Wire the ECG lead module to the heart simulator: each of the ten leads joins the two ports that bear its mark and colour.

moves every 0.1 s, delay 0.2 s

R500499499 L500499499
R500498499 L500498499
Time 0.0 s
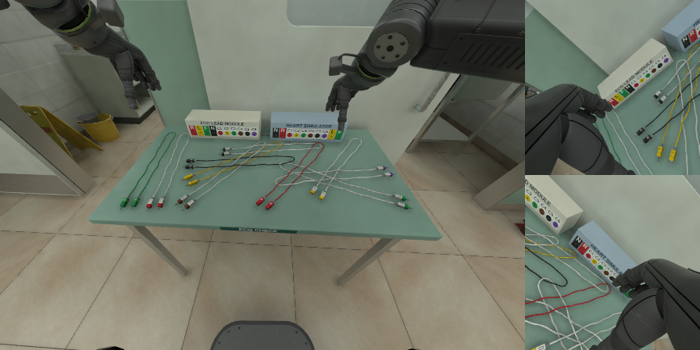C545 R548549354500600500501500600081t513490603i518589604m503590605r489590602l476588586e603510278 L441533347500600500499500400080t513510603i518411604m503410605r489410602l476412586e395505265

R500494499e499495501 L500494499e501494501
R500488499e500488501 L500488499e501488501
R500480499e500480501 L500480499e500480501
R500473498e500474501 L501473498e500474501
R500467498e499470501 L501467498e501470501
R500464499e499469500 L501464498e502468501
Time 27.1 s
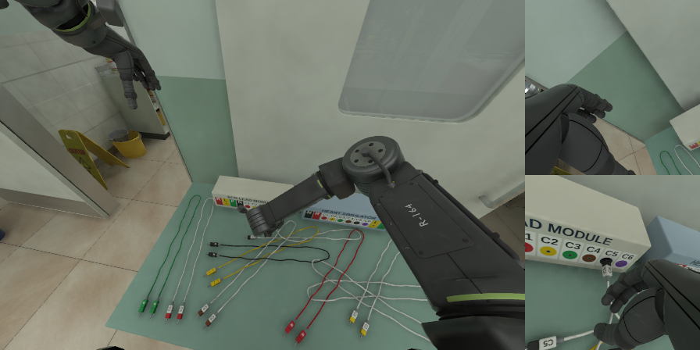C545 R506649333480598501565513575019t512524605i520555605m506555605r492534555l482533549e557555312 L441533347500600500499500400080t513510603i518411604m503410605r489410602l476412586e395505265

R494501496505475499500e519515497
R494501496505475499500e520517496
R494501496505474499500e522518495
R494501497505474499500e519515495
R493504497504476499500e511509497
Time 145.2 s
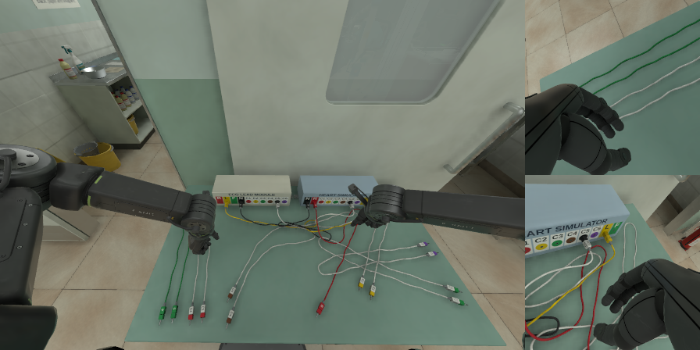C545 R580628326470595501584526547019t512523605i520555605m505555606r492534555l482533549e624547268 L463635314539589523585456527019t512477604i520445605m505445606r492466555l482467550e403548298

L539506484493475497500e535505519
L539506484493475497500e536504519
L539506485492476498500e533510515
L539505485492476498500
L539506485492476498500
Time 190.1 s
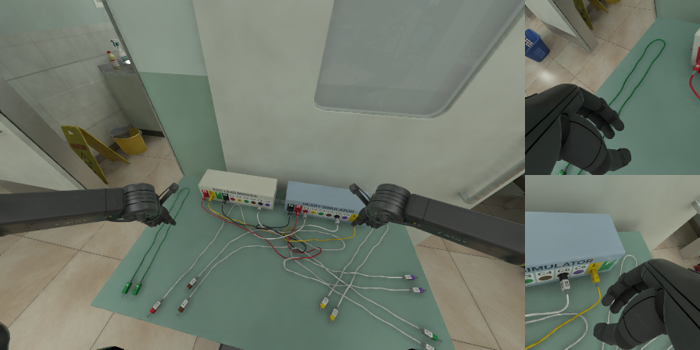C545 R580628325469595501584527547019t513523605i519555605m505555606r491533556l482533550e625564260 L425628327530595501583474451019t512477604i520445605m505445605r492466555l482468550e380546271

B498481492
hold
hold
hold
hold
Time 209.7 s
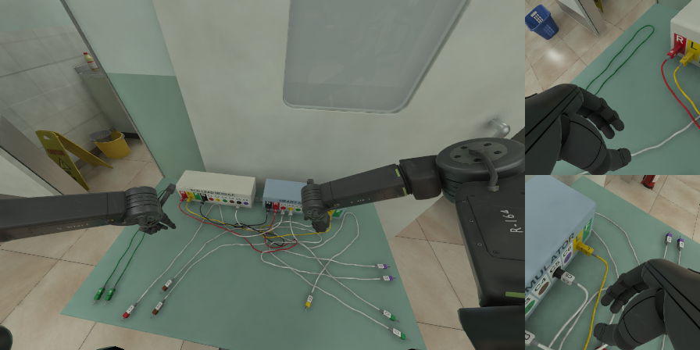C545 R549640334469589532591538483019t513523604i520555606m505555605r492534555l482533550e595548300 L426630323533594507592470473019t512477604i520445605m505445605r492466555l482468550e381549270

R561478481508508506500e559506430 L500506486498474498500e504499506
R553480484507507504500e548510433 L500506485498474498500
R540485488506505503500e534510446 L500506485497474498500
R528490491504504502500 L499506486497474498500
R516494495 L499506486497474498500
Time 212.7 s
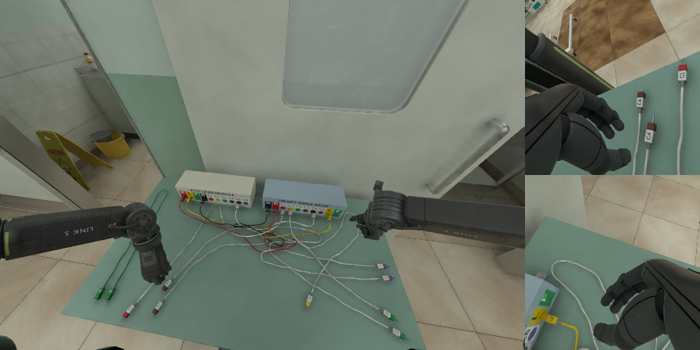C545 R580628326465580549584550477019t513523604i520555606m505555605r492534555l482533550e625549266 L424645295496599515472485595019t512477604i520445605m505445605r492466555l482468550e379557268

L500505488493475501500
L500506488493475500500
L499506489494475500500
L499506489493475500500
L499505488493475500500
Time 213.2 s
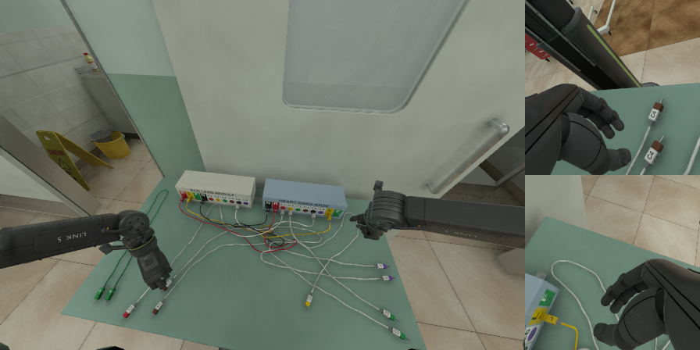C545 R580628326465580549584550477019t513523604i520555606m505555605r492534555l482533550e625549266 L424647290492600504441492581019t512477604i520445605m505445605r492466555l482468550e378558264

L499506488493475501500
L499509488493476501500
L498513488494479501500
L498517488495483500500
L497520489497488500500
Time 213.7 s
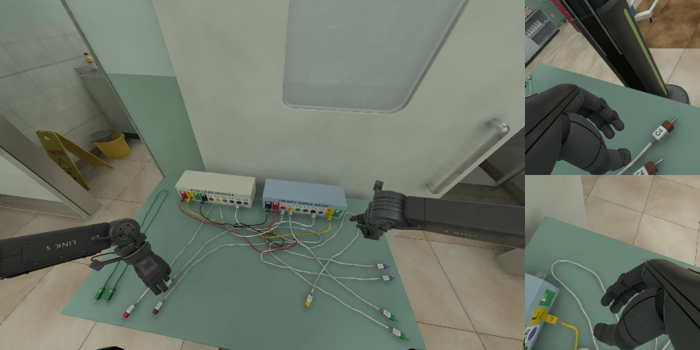C545 R580628326465580549584550477019t513523604i520555606m505555605r492534555l482533550e625549266 L423650285492599491416498555019t512477604i520445605m505445605r492466555l482468550e376559259

L497519490
L498516493
L499510495
hold
hold
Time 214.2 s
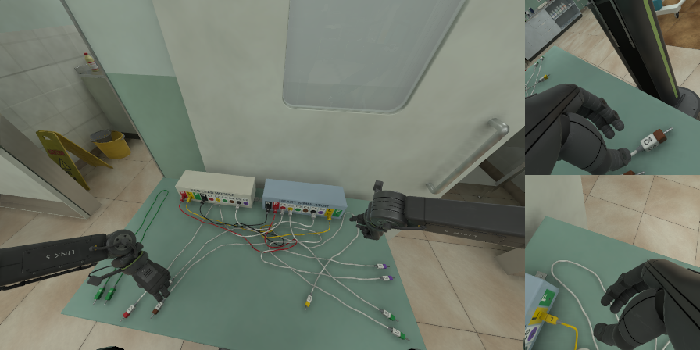C545 R580628326465580549584550477019t513523604i520555606m505555605r492534555l482533550e625549266 L422657282493599486410500543019t512477604i520445605m505445605r492466555l482468550e376561259

hold
hold
L499502496
L497506492
L495513486499501500500
L494518482
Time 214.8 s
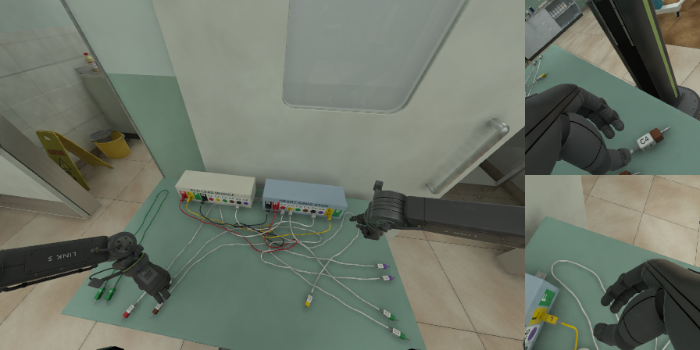C545 R580628326465580549584550477019t513523604i520555606m505555605r492534555l482533550e625549266 L422658281493599486410500543019t512477604i520445605m505445605r492466555l482468550e377561259

L494522484
L496522488500501501500
L498518493
L499512496
hold
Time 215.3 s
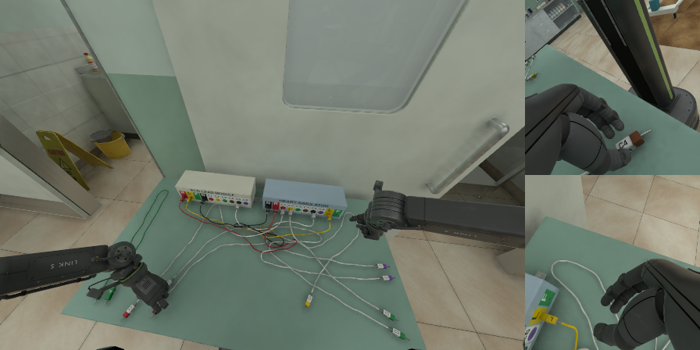C545 R580628326465580549584550477019t513523604i520555606m505555605r492534555l482533550e625549266 L420665276493599485410500544019t512477604i520445605m505445605r492466555l482468550e377564259

L500503499
hold
hold
hold
hold
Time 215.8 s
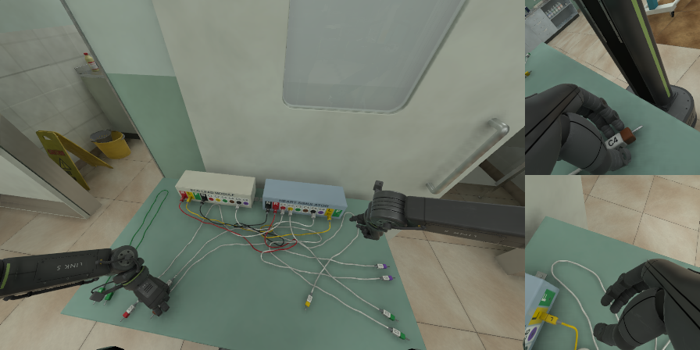C545 R580628326465580549584550477019t513523604i520555606m505555605r492534555l482533550e625549266 L420668275492599485410500545019t512477604i520445605m505445605r492466555l482468550e378565261

hold
hold
Lm501499501
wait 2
L499501499t500495500i500506500m500505500
hold
Lt500495500i500506500m499505500
Lt500495500i499506500m500505500
Lt501498499i499502499m500501500
Lt501492497i499504498m500503498r500500499l500499500
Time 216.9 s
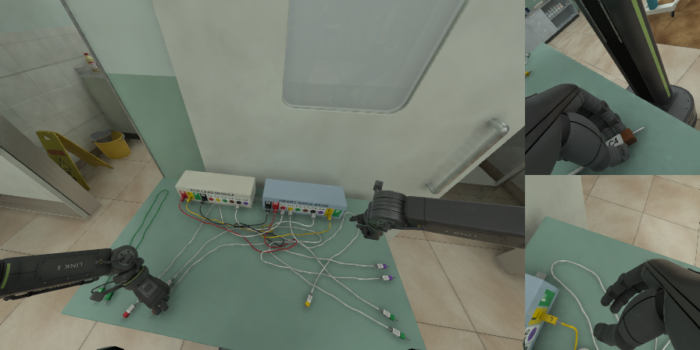C545 R580628326465580549584550477019t513523604i520555606m505555605r492534555l482533550e625549266 L420668275492599485410500545011t512473605i521450606m505450605r492466555l482468550e378565261

Lt502485494i498507496m499505497r500500497l501499498
Lt502481493i498509497m499507497
hold
Lt502483494i499509497r500500498l500500498
Lt502484494r500500498l500500498
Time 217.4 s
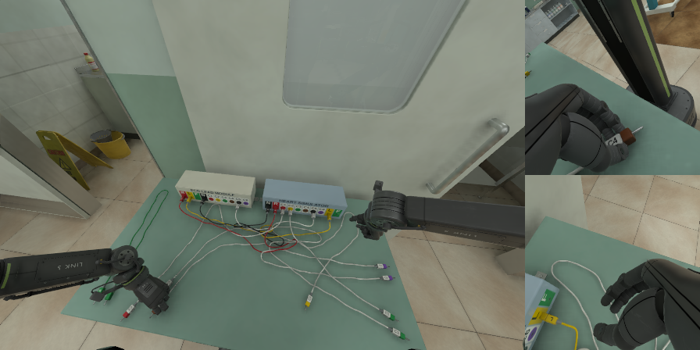C545 R580628326465580549584550477019t513523604i520555606m505555605r492534555l482533550e625549266 L420668275492599485410500545008t512471604i519451605m505450604r492466553l483467548e378565261

Lr500500498
L500498500
L500495500r500500498l500500498
L501487501
L502476502
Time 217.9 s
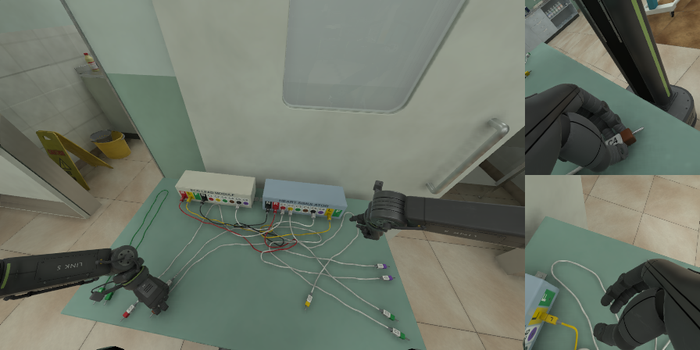C545 R580628326465580549584550477019t513523604i520555606m505555605r492534555l482533550e625549266 L420668275492599485410500545008t512471604i520451605m505450605r492466551l482467546e378565261

L504468505501503499500m500508496r500499498l500499499
L506463508501506499500
L508467512502511499500
L510475515503516499500
L511485517503520499500
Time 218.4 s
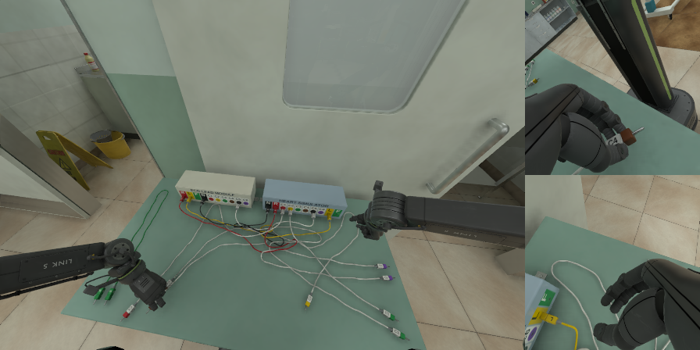C545 R580628326465580549584550477019t513523604i520555606m505555605r492534555l482533550e625549266 L421658277492599486412500548008t512471604i520451605m506450605r492465548l482466544e376562257

L512492517504523499500t502489497i498506498m499505498r500499499l500499499
L512496518504525499500
L512498517504525499500
L512499517504526499500e514503532
L512499517504526499500e514500531
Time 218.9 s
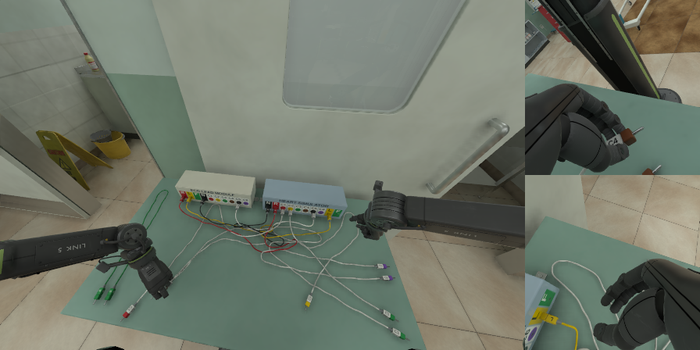C545 R580628326465580549584550477019t513523604i520555606m505555605r492534555l482533550e625549266 L425653284491599493428498570008t512472604i519451606m505450605r492464547l482465543e378561262

L512499518504526499500
L512499518504525499500
L512499518504525499500
L512499518504526499500
L512499519504526499500
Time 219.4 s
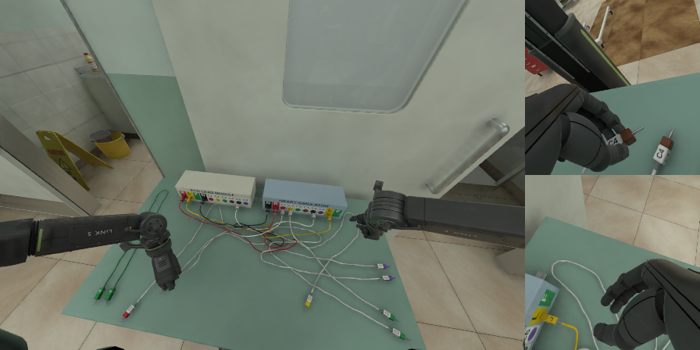C545 R580628326465580549584550477019t513523604i520555606m505555605r492534555l482533550e625549266 L430653291492600501456495590008t512472604i519451606m505450605r492464547l482465543e383562274

L513499519504526499500
L512499519504526500500
L512499518504526500500
L512500519504526500500
L512500519504526499500t501488496e522495525
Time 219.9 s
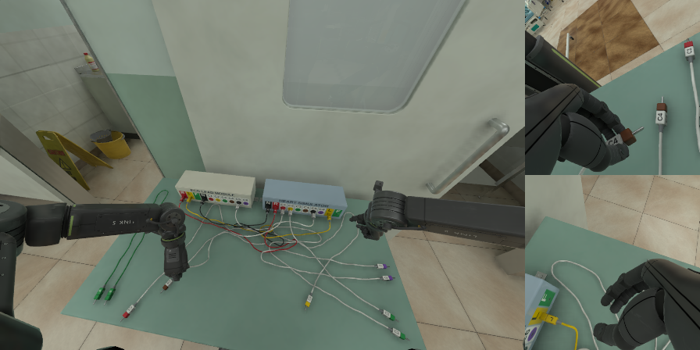C545 R580628326465580549584550477019t513523604i520555606m505555605r492534555l482533550e625549266 L435653300495599510493490599008t512472604i519451606m505450605r492464547l482465543e391563285

L513499520504526499500e523489526
L512499520504526500500
L513499520504526500500
L513499520503526500500e526491523
L513499520503526500500e526488522
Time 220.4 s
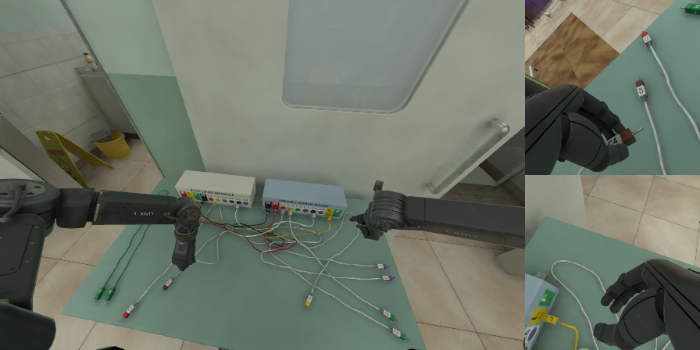C545 R580628326465580549584550477019t513523604i520555606m505555605r492534555l482533550e625549266 L439653307500599515524486596008t512472604i519451606m505450605r492464547l482465543e398561292

L512499520503526500500e525488520
L512499520504526500500
L512499520504526501500
L512499520503526501500
L513499521503526501500
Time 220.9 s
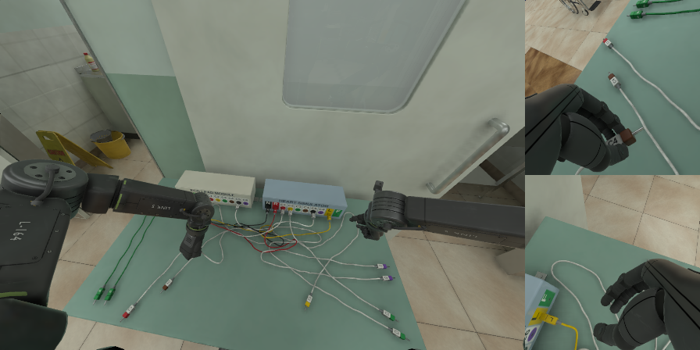C545 R580628326465580549584550477019t513523604i520555606m505555605r492534555l482533550e625549265 L444653315506598518555482582008t512472604i519451606m505450605r492464547l482465543e407558300

L513499522503526501500
L513499522503525501500
L513499521503525502500
L513499521503526502500
L513499522503526502500
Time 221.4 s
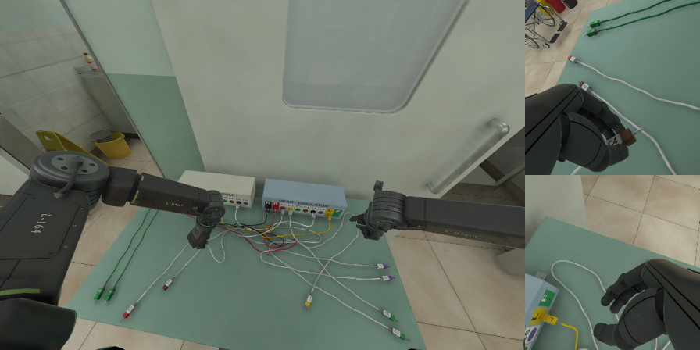C545 R580628326465580549584550477019t513523604i520555606m505555605r492534555l482533550e625549265 L450652324511598519580480557008t512472604i519451606m505450605r492464547l482465543e414557305

L513499522503526502500
L513499522502526502500
L514499522502526503500
L514499523502526503500
L514499523503526503500
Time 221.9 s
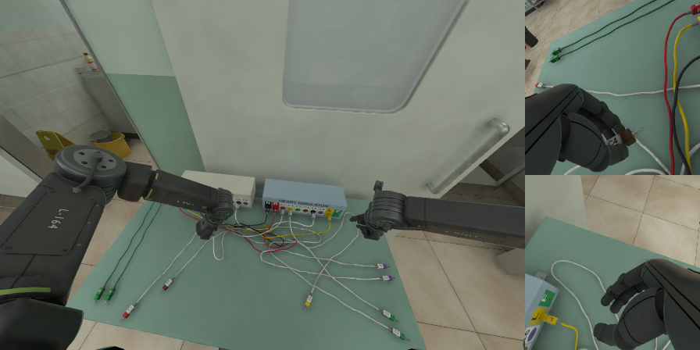C545 R580628326465580549584550477019t513523604i520555606m505555605r492534555l482533550e625549265 L455652332514597517595482526008t512472604i519451606m505450605r492464547l482465543e421556308

L514501524503525503500t500489497i500506498
L513505525502523503500
L511510524502519502500t501488496i499507498
L508515523501514501500t502486495i499507497m499506497
L505517519t502484494m499507497
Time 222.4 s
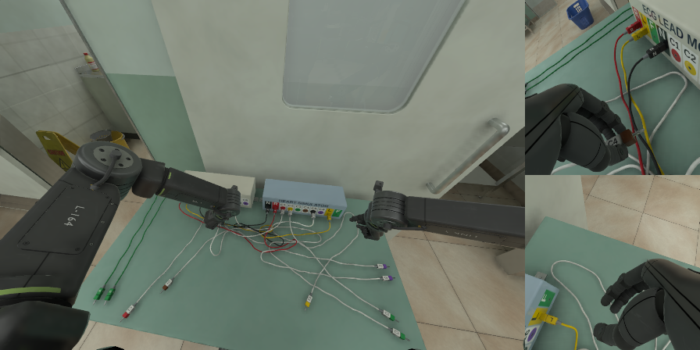C545 R580628326465580549584550477019t513523604i520555606m505555605r492534555l482533550e625549265 L461653342515598515599486493008t511472604i520452605m505450605r492464547l482465543e428556310

L503516514501504500500t502483494i499508497m500508496
L502511508
L500506504t503484494
hold
hold
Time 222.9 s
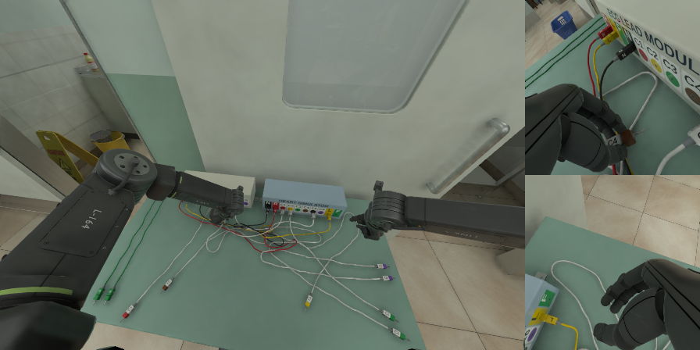C545 R580628325465580549584550477019t513523604i520555606m505555605r492534555l482533550e625549265 L463659348516598514598486484008t511472604i521452605m506450605r492464547l482465543e433561311

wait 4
L499499499
hold
hold
L500500504500499500500t504484494
L501500510500498500500
L503502521499495500500
L505502529499493500500
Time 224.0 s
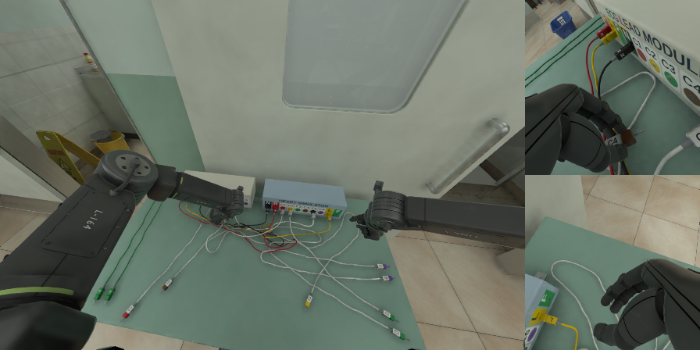C545 R580628326465580549584550477019t513523604i520555606m505555605r492534555l482533550e625549265 L463659349516598514598486484008t511472604i521452605m506450605r492464547l482465543e433561311

L505503532499493500500
L505502530500494500500
L504501524
L502499518
R499499498 L502499512
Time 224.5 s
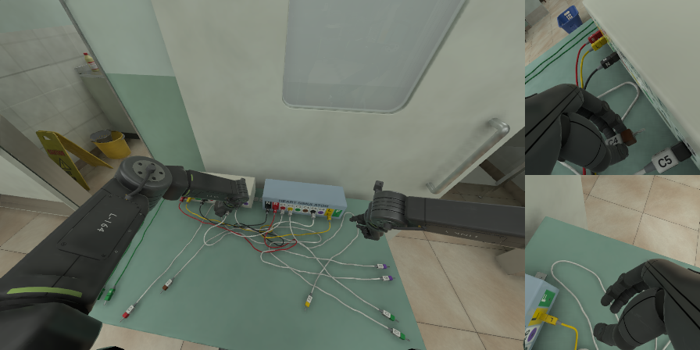C545 R580628325465580549584550477019t513523604i520555606m505555605r492534555l482533550e625549265 L465661360514598514599487492008t512472604i521452605m506450605r492464547l482465543e441567311

L501499508
hold
hold
L499499501
Lt504484494i497509496
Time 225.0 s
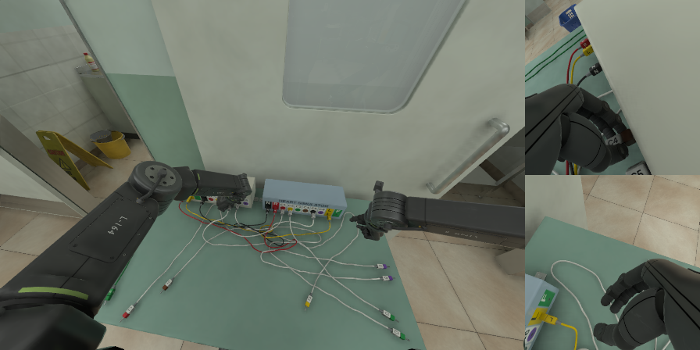C545 R580628325465580549584550477019t513523604i520555606m505555605r492534555l482533550e625549265 L466661365514598515599487493008t512471604i521452605m506450605r492464547l482465543e444569311

hold
hold
L499499500500498500500t505479491i498511495m498510495
L500499501500496500500t508465481i497518491m498517491r500500501l501500501
L500499503499495500500t509457470i495524487m498522486
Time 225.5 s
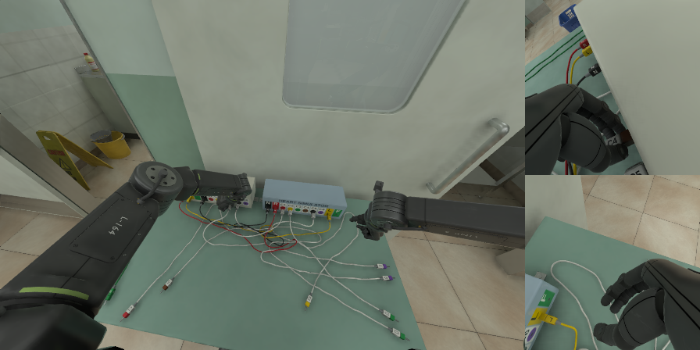C545 R580628325465580549584550477019t513523604i520555606m505555605r492534555l482533550e625549265 L466661365514598515599487493008t512472604i520452605m506450604r492464547l482465543e444569311

L501499504499494500500t510457470
L501499505499494500500t510457469i497525486r499499499
L502500505499494500500m498522486l500500499
L501499506500494500500i495524487
L501499507500495500500
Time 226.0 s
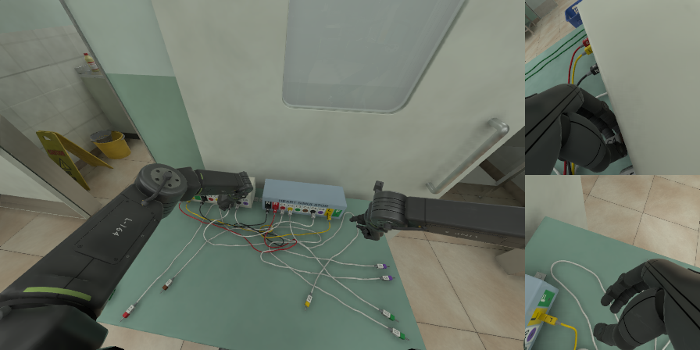C545 R580628325465580549584550477019t513523604i520555606m505555605r492534555l482533550e625549265 L466660366513598514599487499006t511470604i520452605m505451604r492464548l482465544e446570311

L501499508
L502500509
Lt513458470m498524485
hold
hold
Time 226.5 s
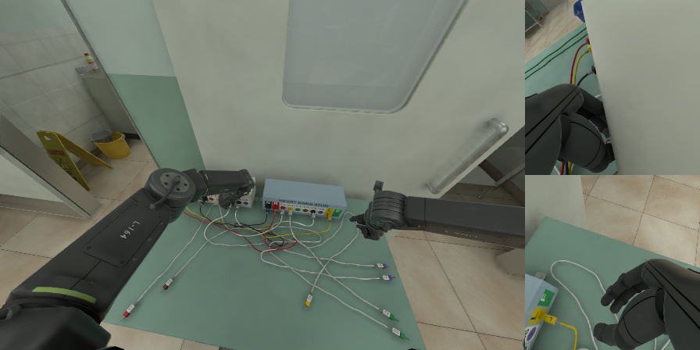C545 R580628326465580549584550477019t513523604i520555606m505555605r492534555l482533550e625549266 L467661368512598514599487505006t509470603i520453605m506450605r491464547l482465543e451573311

hold
hold
L501498502t511466480i496519490m499520489
L500499500t504487496i499507498m500507497
L499499499501502500500t500501500i500499500m500499500
L499499497501504500500t500501500
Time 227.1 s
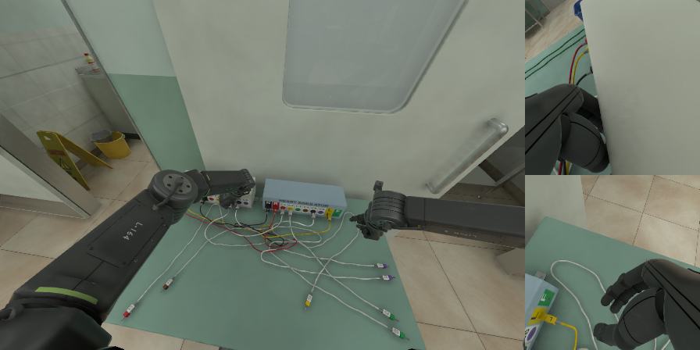C545 R580628326465580549584550477019t513523604i520555606m505555605r492534555l482533550e625549266 L467661369512598514599487505006t509470603i520452605m505450605r491464547l482465543e452574311

L499499497501506500500t500502500i499498500m500499500
L498498496501506500500t501502500i500498500m500499500
L498495496501506500500t501506500i500496500m500496500r500501501l500501501
L497491493501505499500t503505500i500495499m500495499r500500503
L495483486501504499500t503503501i500497500m500497500r500501504l500502504
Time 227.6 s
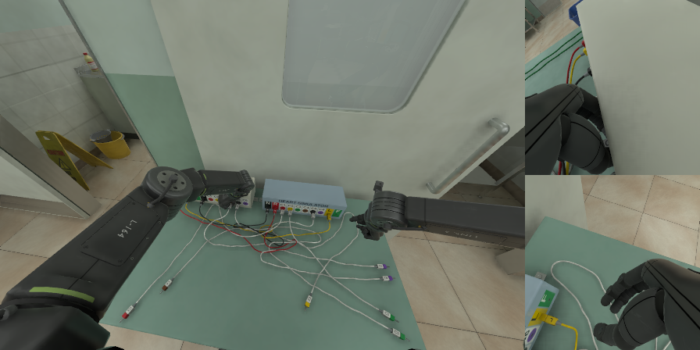C545 R580628325465580549583550477019t513523604i520555606m505555605r492534555l482533550e625549265 L466661368513598515599487500012t508472603i520449606m505447605r491464547l482465543e448572310

L493475475501504500500t503501501m500501500r501503504l500501503
L493470461500503500500r500502505
L493468451r500500503l501500504
L494473454r500499503
L495480464r500500502
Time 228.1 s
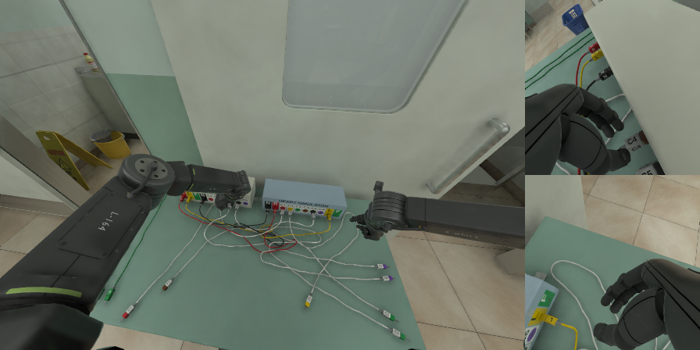C545 R580628325465580549583550477019t513523604i520555606m505555605r492534555l482533550e625549265 L465654362514598515599487494019t512477604i520445606m505444605r492466552l481467546e440563311

L497488478
L498494489
hold
hold
hold
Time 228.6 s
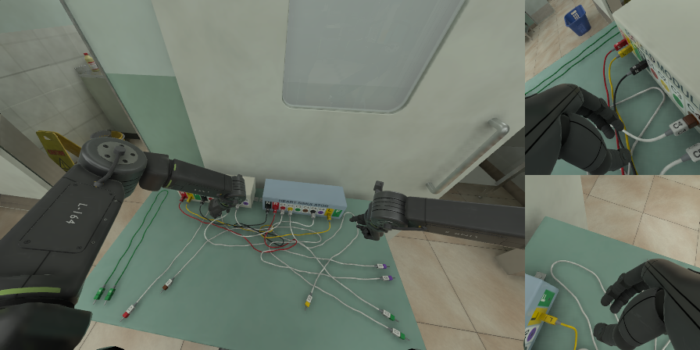C545 R580628325465580549584550477019t513523604i520555606m505555605r492534555l482533550e625549265 L463647349514598515599487493019t512477604i520445606m505445605r492466555l482467550e431554311

L501499497500499499500
L504500494501496499500
L510500490501492497500e508499502
L515501486501487496500e516496504
L521500482501482495500
L524500479501479494500
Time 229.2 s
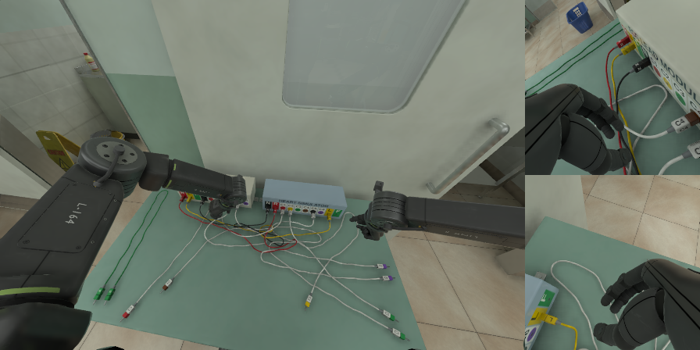C545 R580628325465580549584550477019t513523604i520555606m505555605r492534555l482533550e625549265 L465647348515598516599486496019t512477604i520445606m505445605r492466555l482467550e432554311

L527501477501476494500e518501503
L528501475501475493500e518501503
L529501475500475493500e520500503
L529501475500475494500
L529501476499475494500
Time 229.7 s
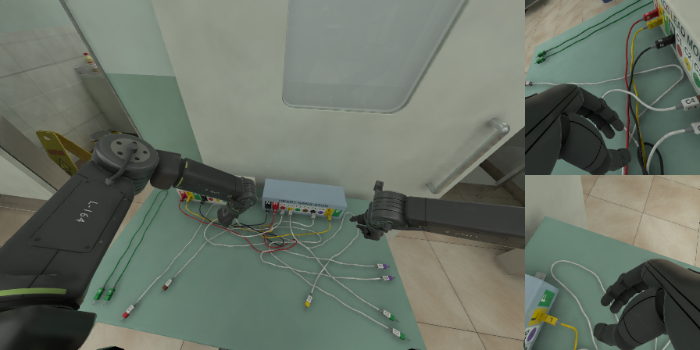C545 R580628325465580549584550477019t513523604i520555606m505555605r492534555l482533550e625549265 L474647341517596521595478523019t512477604i520445606m505445605r492466555l482467550e438553312

L528501476499475495500
L527501477498475495500
L527501477498475495500
L527501477498475495500
L528500477498474495500
